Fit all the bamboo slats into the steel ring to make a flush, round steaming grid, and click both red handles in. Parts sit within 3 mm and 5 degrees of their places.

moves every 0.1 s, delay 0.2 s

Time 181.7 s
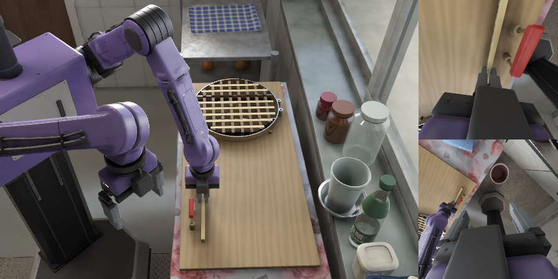C547 R462675366500600500432500427094e379633367 L491764434500600500400500499009e462633456

L500470500
L500469500
L499472500
L500476500e485486508
L501479505500498501500
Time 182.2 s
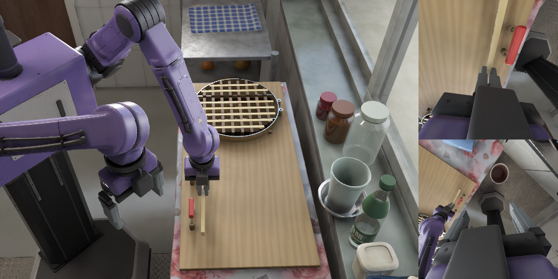C547 R462675366500600500432500427094e379633367 L491753434500600500400500499009e458627459

L503481511500495500500
L506484524500490500500
L509489536500485500500
L511495547500481500500
L513499553501479500500
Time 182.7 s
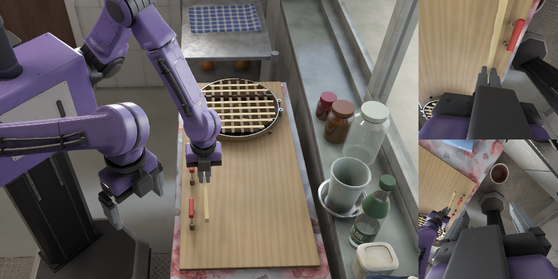C547 R462675366500600500432500427094e379633367 L493743441500600499401500489009e453619467

L513503556501477500500
L514505556501477500500
L513507557501477500500
L514508557501477500500
L514508558500477500500
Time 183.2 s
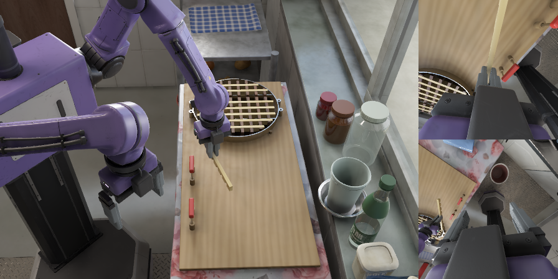C547 R462675366500600500432500427094e379633367 L499744466500600500410500456009e457618478

L514507558500477500500
L514507558501477500500
L514507557501477500500e512506518
L514506557501477499500e512507518
L514505557501477499500e512508521
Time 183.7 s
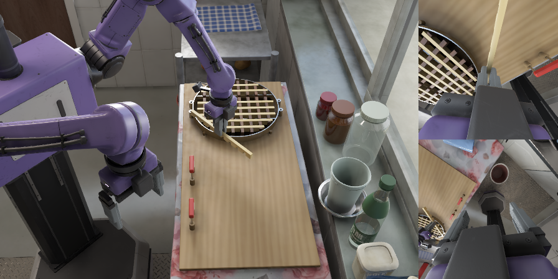C547 R462675366500600500432500427094e379633367 L506747492499600499432499427009e463620489

L514504557501477500500
L514505557501476500500
L513505557501477500500
L513506557501477500500
L513506557501477500500
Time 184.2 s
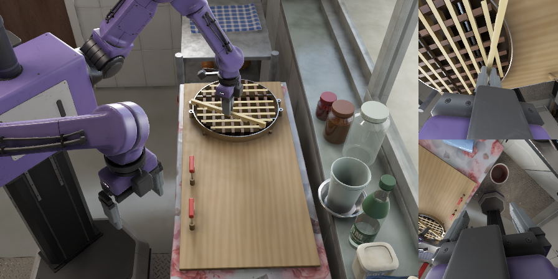C547 R462675366500600500432500427094e378633367 L512749518500600499463499407009e469625500

L513507556501477499500
L512507550501480499500
L510507540500483499500
L507508526500489500500
L504509513501493500500
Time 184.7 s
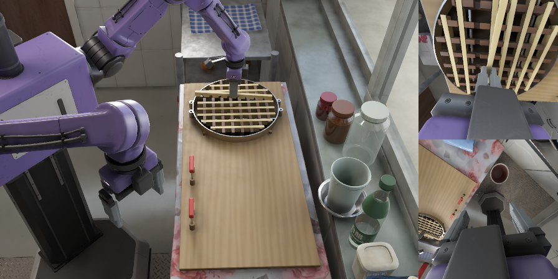C547 R462675367500600500432500427094e378633366 L518752541500600499493499400009e474631508

hold
hold
hold
hold
hold
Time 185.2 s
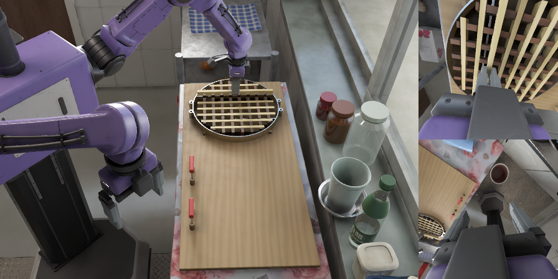C547 R462675366500600500432500427094e378633365 L519754546500600500502500400009e476634511

hold
hold
L501501500
L501501499
hold
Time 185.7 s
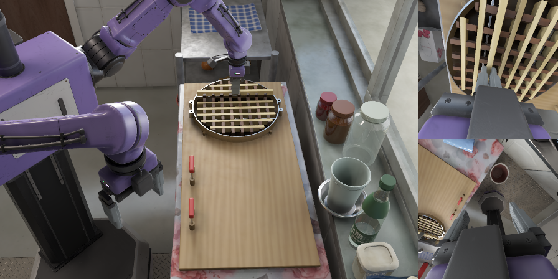C547 R462675367500600500432500427094e378633366 L519755546500600500502500400009e476634511

hold
hold
hold
hold
L500504498
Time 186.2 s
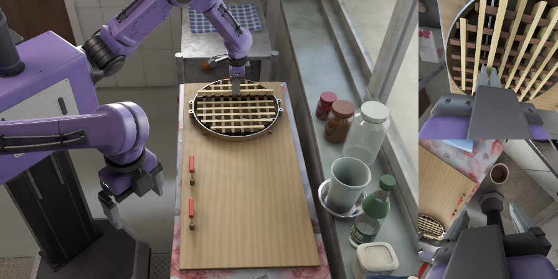C547 R462675366500600500432500427094e378633365 L519754546500600500502500400009e476634511

L499507497
L499509496
L499508497
hold
hold
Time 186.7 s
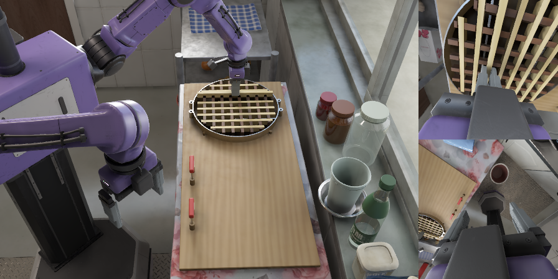C547 R462675367500600500432500427094e378633365 L519757546500600500502500400009e477636511

hold
hold
hold
hold
hold
L500500497
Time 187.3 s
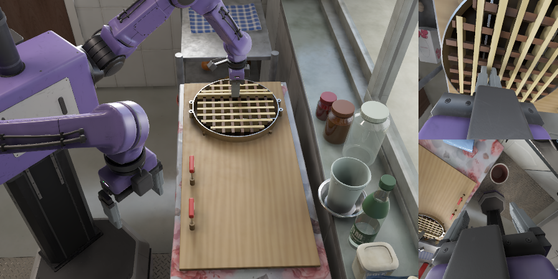C547 R462675366500600500432500427094e378633365 L519758546500600500502500400009e477636512

hold
L500500497
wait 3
L499501499
L499502499
L499505499
L500507498
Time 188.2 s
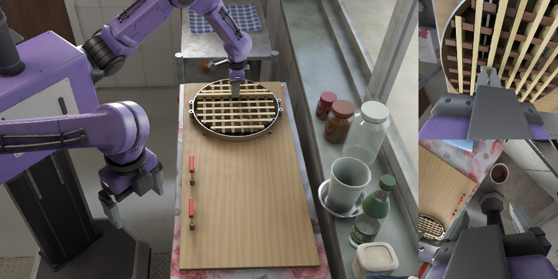C547 R462675367500600500432500427094e378633365 L519758545500600500502500400009e477636511

hold
L500503498
hold
L500501498500500500500
hold
L500501498500500500513
hold
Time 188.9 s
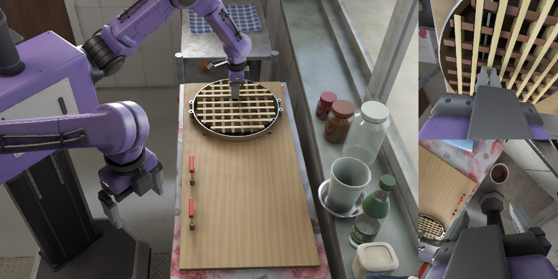C547 R462675367500600500432500427094e378633365 L519759546500600500502500400008e478637512

hold
hold
hold
hold
L500499498
L499494495500501500500
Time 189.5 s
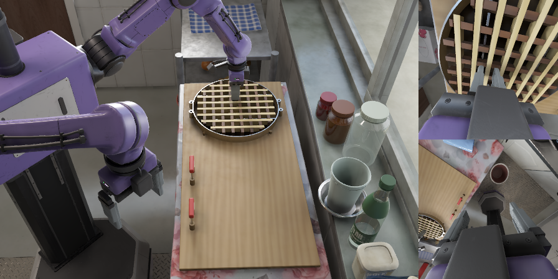C547 R462675366500600500432500427094e378633365 L519759545500600500502500400022e478637512

L497489489500503500500
L494487476500508500500
L489489461500513500500
L487491449500517500500
L485492442500520500500
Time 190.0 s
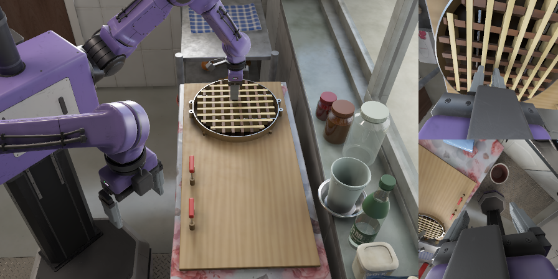C547 R462675367500600500432500427094e378633365 L517755538500600500493500400021e475632508

L484492440500521500500
L483492439500521500500
L484493439500520500500
L484494439500521501500e488490476
L484494439500521501500e488491476
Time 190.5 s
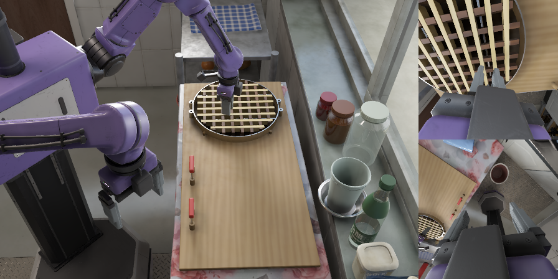C547 R462675366500600500432500427094e378633365 L509751512500600500463500407021e468624496

L484495439500521501500e487492477
L484495439499521500500e487492479
L484496440499521500500e487494480
L484496441499521500500
L485496442499520500500
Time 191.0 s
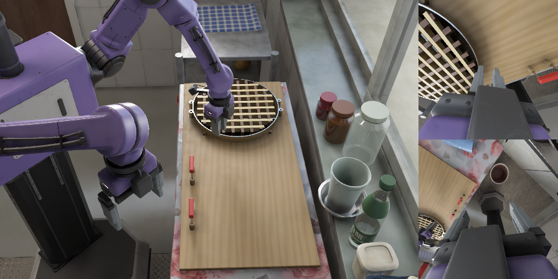C547 R461675365500600500431500427094e378633366 L502748485500600500434501425021e462620482

L485497443499520501500
L485498442499520501500
L484498440499521501500
L483498438499521500500
L483498438499521500500
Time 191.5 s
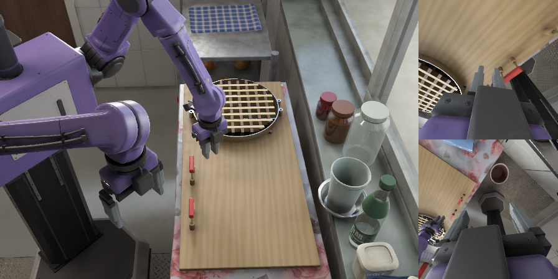C547 R462675367500600500432500427094e379633367 L495747462500600500416500447021e456619473

L483499439500521500500
L484500440500521500500
L484501441499520500500
L486501446499518500500e491509478
L488501454499516501500e493509481
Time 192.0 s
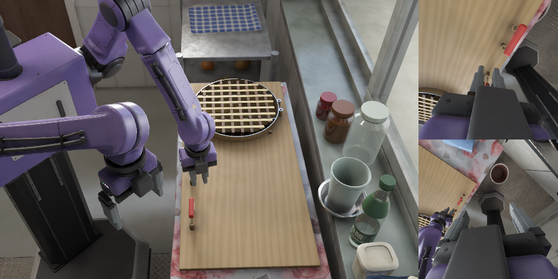C547 R462675366500600500432500427094e379633367 L488746434500600501403500477021e450621462

L491502466499512501500e496508486
L494503477499508500500e499506492
L497503488
hold
L499501499500500500500
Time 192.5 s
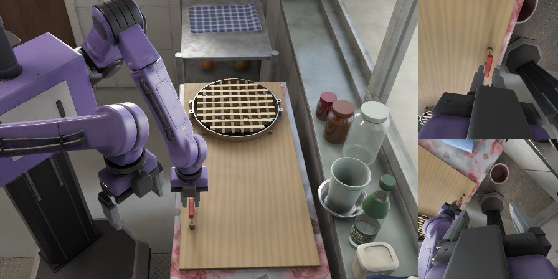C547 R462675366500600500432500427094e379633367 L483746417500600500400500497021e447625453

hold
hold
hold
hold
L501501501
L501502502
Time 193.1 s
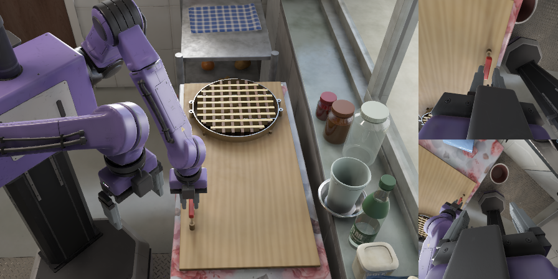C547 R462675366500600500432500427094e379633367 L483746417500600500400500498021e447625453

hold
hold
hold
L500505499
L500508498
L500509498
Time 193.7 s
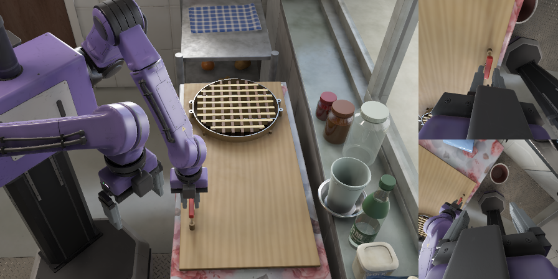C547 R462675366500600500432500427094e379633367 L483747417500600500400500497021e448625453

L501509499
L500515499
L500521500
L500518500
hold
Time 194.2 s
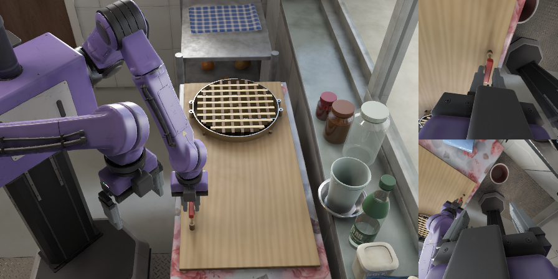C547 R462675366500600500432500427094e379633367 L483750417500600500400500497021e449627452

hold
hold
L499501500500500500478
hold
hold
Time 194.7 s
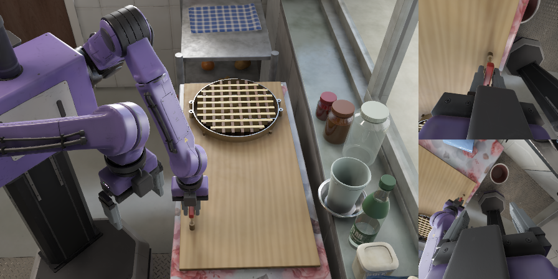C547 R462675366500600500432500427094e379633367 L483755417500600500400500498017e451630450

hold
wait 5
L500496499
L500489499
L500479500
L500473502
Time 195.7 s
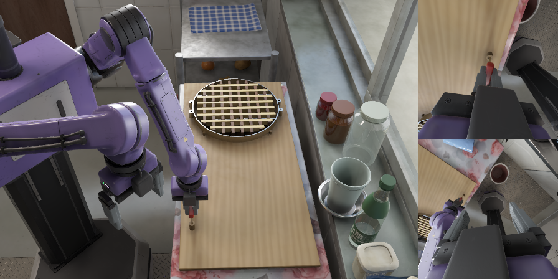C547 R462675366500600500432500427094e379633367 L483753417500600500400500497013e450629451

L505474511
L511477524
L517478538
L521476548
L522479554
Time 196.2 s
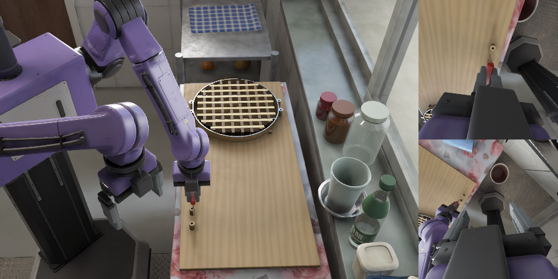C547 R462675366500600500432500427094e378633367 L487742424500600499400500498013e448621460

L522484558e502486535
L521494560e506491532
L519502562
L516507563
L512509565
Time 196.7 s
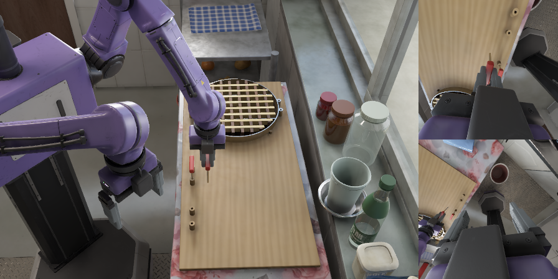C547 R462675366500600500432500427094e379633367 L496735450500600499400500498012e451615477

L507508566
L502508567
L497508566
L492509565
L487509565
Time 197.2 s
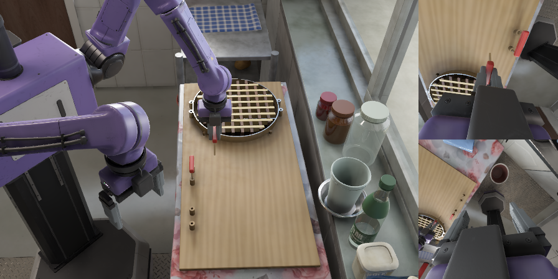C547 R462675366500600500432500427094e379633367 L500738477499600499400499498012e455614490

L483508564e492498524
L479508563e492497513
L476507562e494497504
L473507561e496499503
L472506559502501499500e498500504
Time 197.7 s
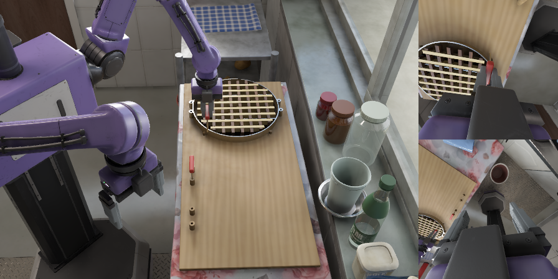C547 R462675367500600500432500427094e379633367 L492742508500600498400499498013e452614504

L474506552e500501505
L477505544e503502506
L483504533e505503504
L488504523503500501500e505503502
L494503511e503502501
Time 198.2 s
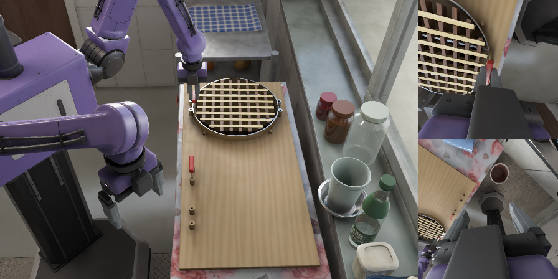C547 R462675366500600500432500427094e378633366 L481745529500600499400500499013e451614508

Le504502498
hold
hold
hold
L499501500e508503494
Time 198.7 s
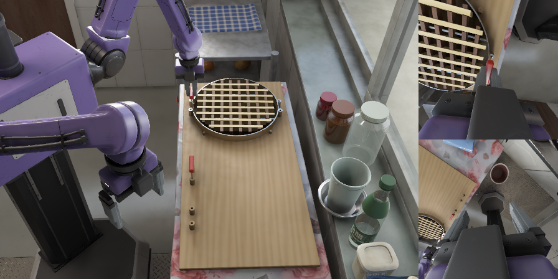C547 R462675366500600500431500427094e378633366 L480745533502600499400502499013e451614510

L501501500e509503492
L503500500e510503490
L504499500e508503490
L503496500e504500489
L502492499e500498489
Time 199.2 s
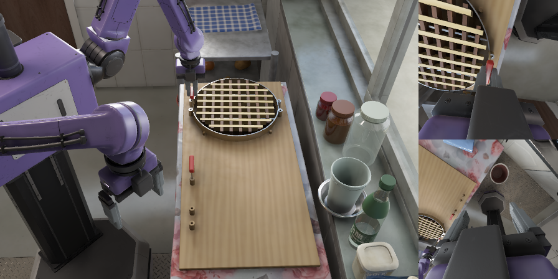C547 R462675367500600500432500427094e378633366 L481745533500600500400500499013e454615507

L500489498e496496489
L498489497e495496490
L498492496e497498495
Le500500501
L500498496500500500500
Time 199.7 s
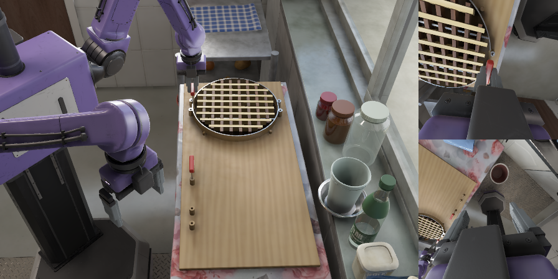C547 R462675367500600500432500427094e378633366 L481742534500600500400500499013e452613501

hold
hold
hold
hold
L498503503502501501500
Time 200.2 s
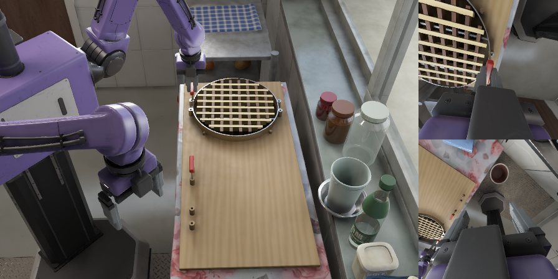C547 R462675366500600500431500427094e378633365 L481741533500600500400500499013e451613500

L496505505505502501500
L495507506507503502500
L495507504507502502500
L497506502
hold
